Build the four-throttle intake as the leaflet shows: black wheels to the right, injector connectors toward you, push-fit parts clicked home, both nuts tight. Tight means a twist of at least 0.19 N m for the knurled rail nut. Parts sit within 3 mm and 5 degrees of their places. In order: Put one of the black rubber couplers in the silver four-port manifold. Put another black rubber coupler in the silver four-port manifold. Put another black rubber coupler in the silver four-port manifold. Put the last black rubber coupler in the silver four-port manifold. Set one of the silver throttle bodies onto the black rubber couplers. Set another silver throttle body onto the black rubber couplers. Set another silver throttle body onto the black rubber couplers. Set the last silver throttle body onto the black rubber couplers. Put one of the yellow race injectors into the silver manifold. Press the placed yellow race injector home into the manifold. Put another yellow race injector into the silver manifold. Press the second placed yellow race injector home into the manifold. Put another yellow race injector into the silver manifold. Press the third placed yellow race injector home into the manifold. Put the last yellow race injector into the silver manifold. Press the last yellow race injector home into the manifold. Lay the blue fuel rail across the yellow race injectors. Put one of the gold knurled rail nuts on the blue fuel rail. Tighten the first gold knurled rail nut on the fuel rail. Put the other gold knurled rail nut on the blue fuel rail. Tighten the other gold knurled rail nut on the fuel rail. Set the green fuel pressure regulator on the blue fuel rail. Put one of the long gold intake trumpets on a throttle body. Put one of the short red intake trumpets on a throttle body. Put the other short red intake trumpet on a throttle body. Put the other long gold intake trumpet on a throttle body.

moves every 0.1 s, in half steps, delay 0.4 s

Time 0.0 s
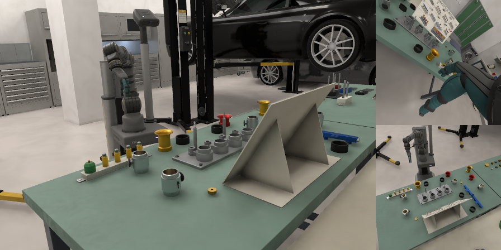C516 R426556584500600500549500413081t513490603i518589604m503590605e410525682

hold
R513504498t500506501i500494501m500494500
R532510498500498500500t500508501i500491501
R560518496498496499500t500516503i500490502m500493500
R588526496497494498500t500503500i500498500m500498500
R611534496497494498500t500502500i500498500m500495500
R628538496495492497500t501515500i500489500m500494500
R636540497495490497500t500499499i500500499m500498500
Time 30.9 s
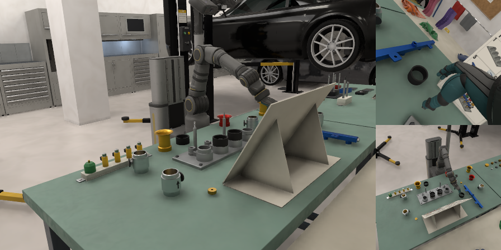C516 R591586540507600507581499441067t513500605i518579606m503580606e521518611

hold
hold
hold
hold
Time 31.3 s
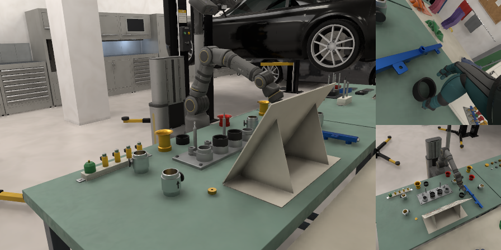C516 R602591544500600500582500443067t513500605i518579606m503580606e527520609

R497508501
R496518500
R496534500
R498548499t500502500i500499500m501498500
R498544499t500504500i500497500m501496500
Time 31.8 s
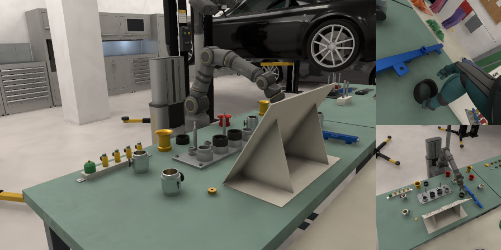C516 R603592544499600500582500443067t513500605i518579606m503580606e527520609

R500532500t500504500
Rt500504500i500497500m500496500
Rt500504500i500497500m500495500
Rt500504500i500497500
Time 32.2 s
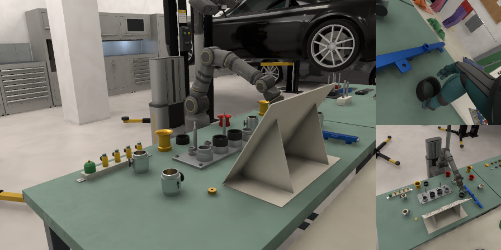C516 R603596544499600500582500443067t513500605i518579606m503579606e528521608

Rt500504500i500497500m500495500
Rt500504500i500497500m500498500
Rt500499500i500497500m500500499
Ri500497500
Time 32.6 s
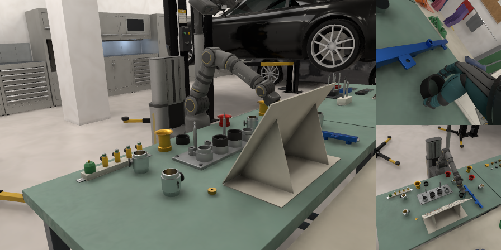C516 R603600544499600500582500443058t513504605i517575606m504574606e529521607

Rt500503500i501500500m500498500
Rt500509500i500498500m500497500
Rt501513500i500495500m500496500
hold
Rt500511499i500494499m500495499
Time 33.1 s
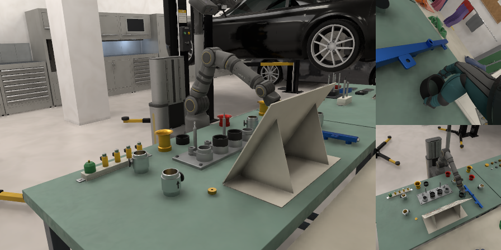C516 R603600544499600500582500443055t513505605i517572606m504572605e529521607

R498498499i500493500m500494499
R494484499501494498500
R485466498500488500500
R463446497500472500500
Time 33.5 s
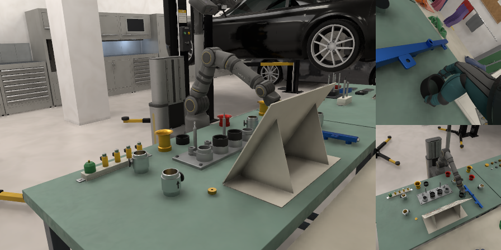C516 R603600544499600500582500443051t513509605i518572606m504572605e529521607

R440432495500458500500
R420428495500442500500
R410428496500432500500
R403436496500426500500
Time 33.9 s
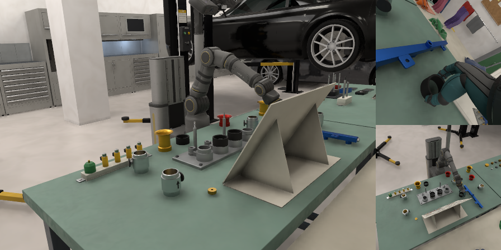C516 R601597544500600500584500446048t513510605i518570606m504570605e528521607

R400444497500422500500
R394458496501422498500
R387470494503422499500
R387486494502428501500
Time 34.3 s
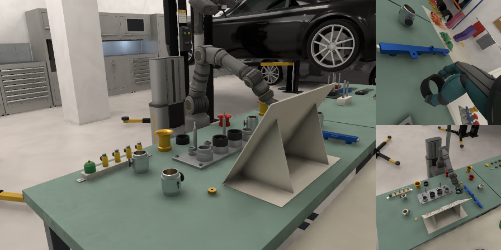C516 R589587544499600499597501474048t513510605i518570606m504570605e520519609

R392498495502436501500
R412514495502450501500
R438524496502464501500
R464524498
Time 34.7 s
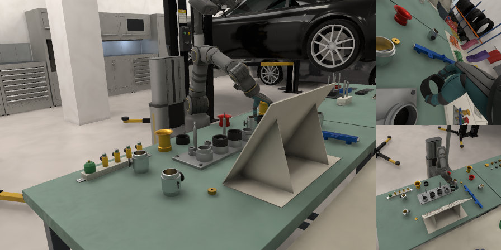C516 R573580543500600499599500515048t513510605i518570606m504570605e517519607

hold
hold
hold
hold
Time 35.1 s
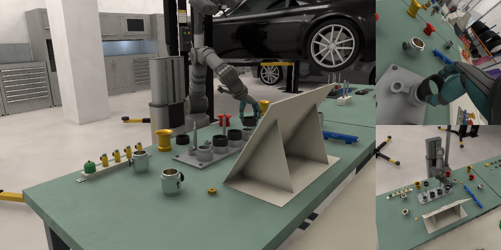C516 R560582543500600499591500541048t513510605i518570606m504570605e515520603

hold
R500506500502500501500
R501512498503500499500
R501516498
R499516497503500499500t501507500i499496500m500497500
Rt500502500i500499500m500499500
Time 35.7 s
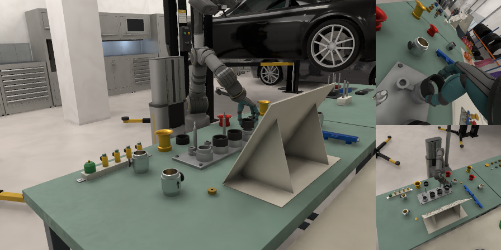C516 R558583543500600499590500543048t513510605i518570606m504570605e515520602

R500506500t500499500i500501500m500501500
Rt500499500m500501500
R500502500t500499500i500501500m500501500
R500502500m500501500
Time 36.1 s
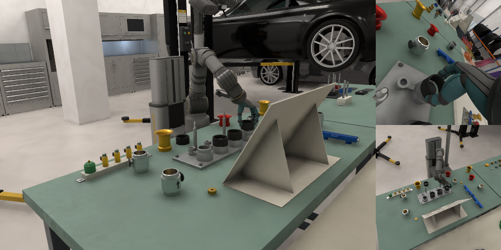C516 R559586543500600501590500543048t513510605i518570606m504570605e515521601

R500506500
R500510500
R501514498
R501516498t500501500
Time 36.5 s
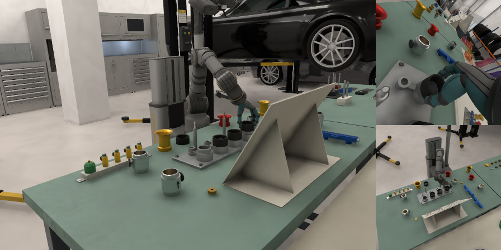C516 R558586543500600501590500543052t513508605i518572606m504572605e515521601

R501516498i500501500
R500512500t500501500
Rt500499500
Ri500501500m500501500
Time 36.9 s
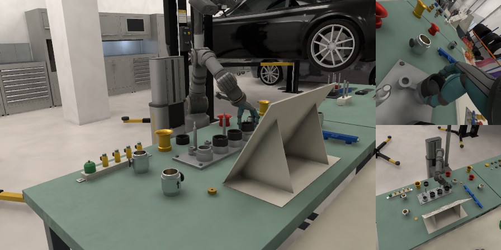C516 R558588543500600501590500543053t513507605i518572606m504572605e515521601

Rt500497500i500502500m500502500
Rt500497500i500503500m500503500
Rt500494500i500505500m500506500
Rm500505500
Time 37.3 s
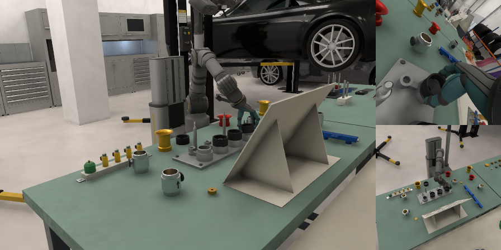C516 R558590543500600501590500543054t513507605i518573606m504573605e515521600

hold
hold
hold
hold
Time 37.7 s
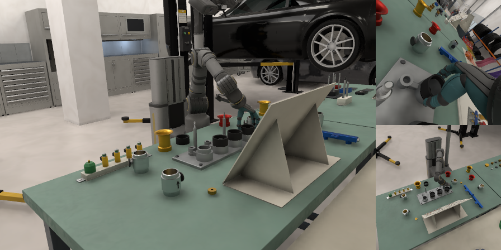C516 R558590543500600501590500543062t513502605i518577606m504577605e515521600

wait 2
R498480499
R498460499
R492446498
R484446495500502500500
R459454490500504500500
R435462485500508500500
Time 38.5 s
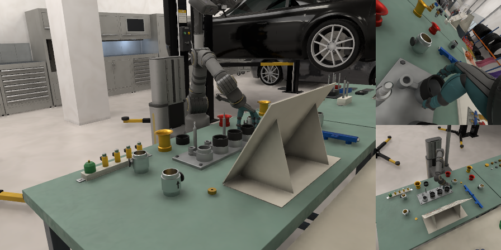C516 R558589543500600501590500543066t513500605i518578606m504579605e515521600

R403472480500512500500
R381476477500514500500
R367480473500518500500
R362482475500520500500
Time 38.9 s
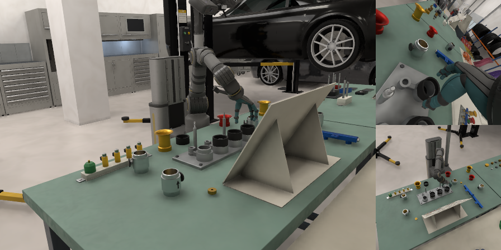C516 R555581542500600501591500542066t513500605i518578606m504579605e514520602

R360488478499522502500
R360494485499522502500
R369504495501520503500
R379512505501518503500
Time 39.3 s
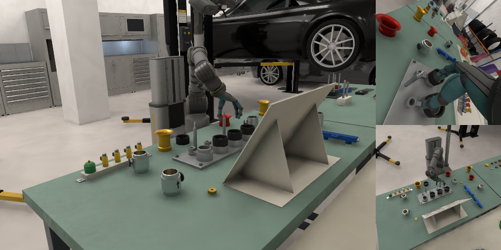C516 R537577538501600500594499534066t513500605i518578606m504579605e511519603

R392524518502516501500
R401536530500516500500
R407550543500516500500
R415560550499514502500
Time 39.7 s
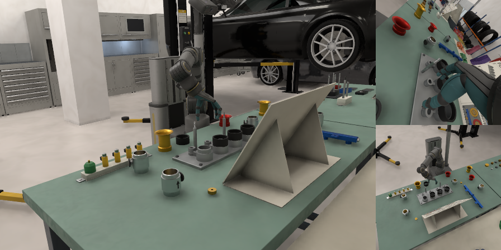C516 R515576536500600500597500523066t513500605i518578606m504579605e507520603

R432564546499512502500
R449560535
R472542521
R485524510502502501500
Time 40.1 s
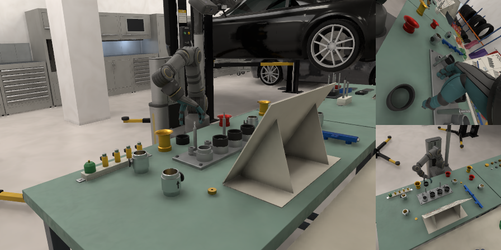C516 R499582541500600500599500515066t513500605i518578606m504579605e503519604

hold
hold
hold
hold
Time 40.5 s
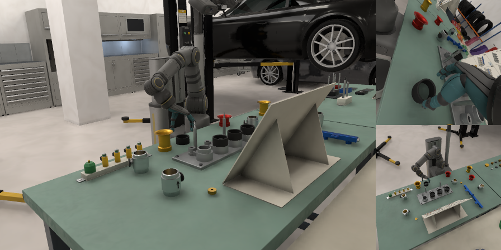C516 R491591547500600499599500511066t513500605i518578606m504579605e502519605

R504506498
R504516498
R504536498
R503548499t500502500i500499500m500497500
R503544499t500504500i500497500m500495500
R501530498m500495500
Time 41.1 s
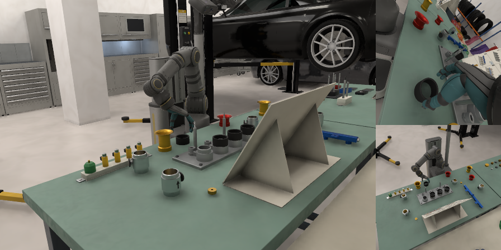C516 R491592547500600500599500510066t513500605i518578606m504579605e501519605

R500516500t500504500i500497500m500495500
R500508500t500504500i500497500m500495500
Rt500504500m500495500
Rt500504500i500497500m500495500
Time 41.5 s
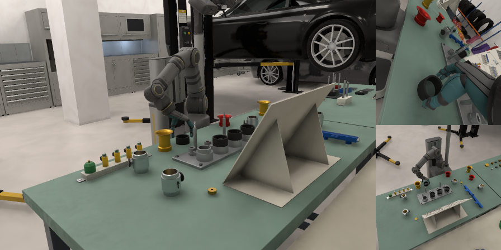C516 R491598547500600500599500510063t513501605i518578606m504577605e501520603

Rt500499500m500501500
Ri500497500m500501500
Ri500497500
hold
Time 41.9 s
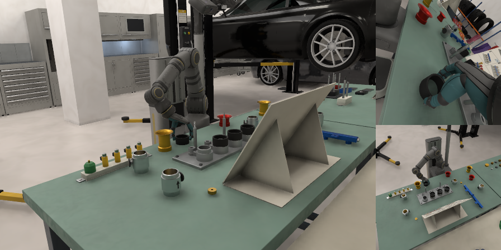C516 R491600547500600500599500510054t513506605i518573606m504571605e501520602

Rt500502500i500501500m500499500
Rt500507500i500499500m500498500
Rt500511500i500496500m500496500
Rt500511500i500494500
R503498499t500510499i500493499m500495499
R506484497500504500500i500493499m500495499
R513468489500506500500t501510499i500493499m500495499
R532454477500514500500
R553446461500520500500
